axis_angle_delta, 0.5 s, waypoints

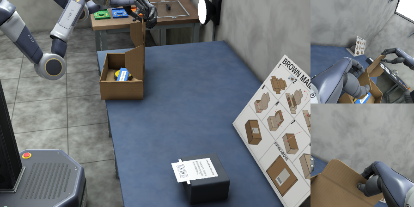R 580 -14 1115, 57 0 -82, 82 0 57, 1, tips 15 35 124, 20 52 125, 4 52 124, -13 52 122, -28 61 109. L 562 153 1041, -43 -87 -24, -89 45 -7, 40, tips 15 -19 124, 21 -74 125, 4 -74 125, -12 -75 122, -27 -77 109. Base. Camera 618 -1388 1638, 0 83 -55, 100 0 0

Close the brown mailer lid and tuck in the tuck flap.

right position: -2.5 0.0 -0.7; rotation: -0.01 -1.00 -0.02 15.4; gripper: 0.0; thumb: 0.2 1.6 -0.6; index: 0.0 -0.7 -0.3; middle: 0.0 -0.2 -0.1; ring: 0.1 -0.5 -0.2; little: 0.0 0.0 0.0
left position: 0.0 0.0 0.0; thumb: 0.0 0.0 0.0; index: 0.0 0.1 0.0; middle: 0.0 -0.1 0.0; ring: 0.0 0.0 0.0; little: 0.0 0.0 0.0
base: 0.0 0.0 0.0
